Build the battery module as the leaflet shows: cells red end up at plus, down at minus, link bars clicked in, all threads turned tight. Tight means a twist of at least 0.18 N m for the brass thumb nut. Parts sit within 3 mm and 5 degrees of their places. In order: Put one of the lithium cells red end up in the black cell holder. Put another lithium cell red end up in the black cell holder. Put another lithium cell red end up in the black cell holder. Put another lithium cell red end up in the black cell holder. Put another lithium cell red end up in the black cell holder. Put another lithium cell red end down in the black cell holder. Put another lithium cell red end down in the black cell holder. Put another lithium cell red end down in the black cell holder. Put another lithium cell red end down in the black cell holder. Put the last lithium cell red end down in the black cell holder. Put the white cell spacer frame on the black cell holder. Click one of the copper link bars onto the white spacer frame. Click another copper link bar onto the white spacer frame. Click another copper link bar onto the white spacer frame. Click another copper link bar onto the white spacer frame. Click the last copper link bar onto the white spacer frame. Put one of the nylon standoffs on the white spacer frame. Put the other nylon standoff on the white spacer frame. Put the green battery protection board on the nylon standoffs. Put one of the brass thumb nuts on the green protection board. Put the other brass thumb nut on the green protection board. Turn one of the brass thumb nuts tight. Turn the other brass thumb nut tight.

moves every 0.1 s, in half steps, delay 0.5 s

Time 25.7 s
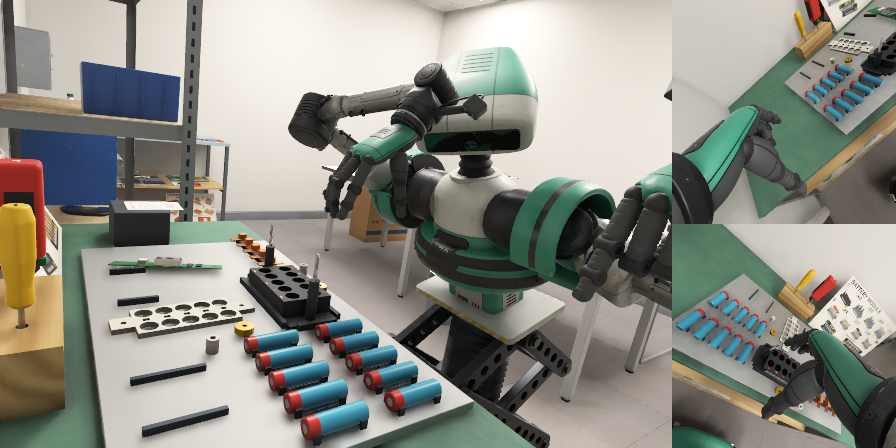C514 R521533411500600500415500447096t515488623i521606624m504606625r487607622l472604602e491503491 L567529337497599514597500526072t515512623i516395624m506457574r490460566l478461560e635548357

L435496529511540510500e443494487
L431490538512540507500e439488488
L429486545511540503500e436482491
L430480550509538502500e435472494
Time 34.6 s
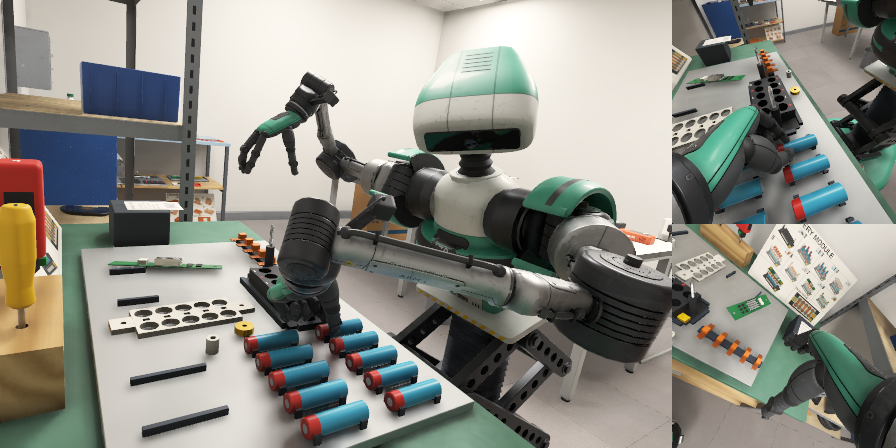C514 R470533494500600500415500447096t515488623i521606624m504606625r487607622l472604602e506531577 L509570389543586526553500415000t517461622i516443624m506456569r490459561l479460555e581539357

Li500500502
L500500498500500500500t499498501i500503500
Lt499497501i500505500
Lt500496501
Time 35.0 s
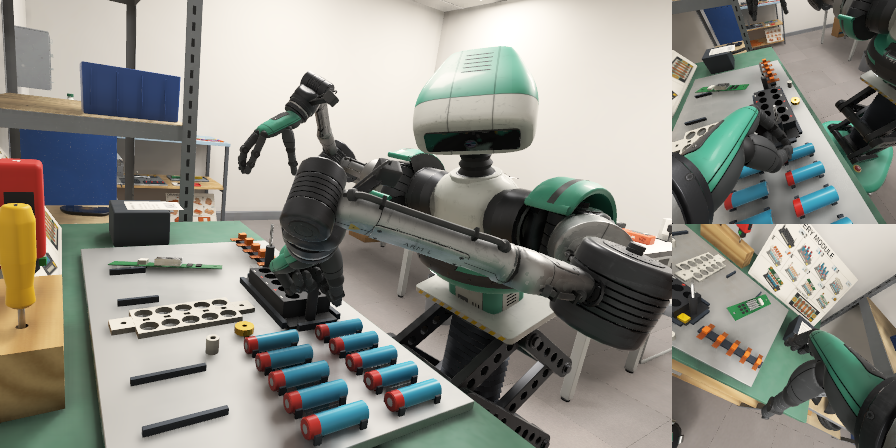C514 R470533493500600500415500447096t515488623i521606624m504606625r487607622l472604602e506531577 L509555389542587526553500415000t516459622i517447624m506456566r490459559l479460553e580531357

Lt500498500
L500516500t500500499i500499500
L500538498501500498500t500506499i499493500
L501552498t501512500i499488500
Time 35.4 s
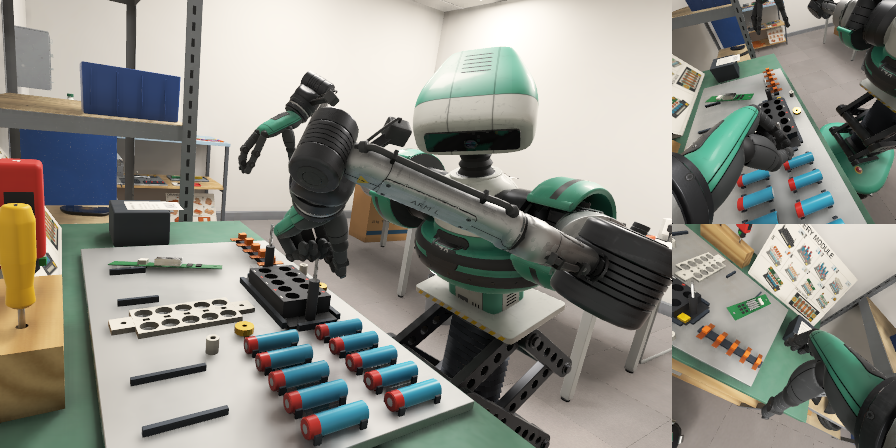C514 R470533493500600500415500447096t515488623i521606624m504606625r487607622l472604602e506531577 L508550389541588525554500416000t515461624i516447626m506456574r490460566l479461559e579530357

L501554498501502498500t501512500i499487500
L502548500t500508500
L500540502
L500528500
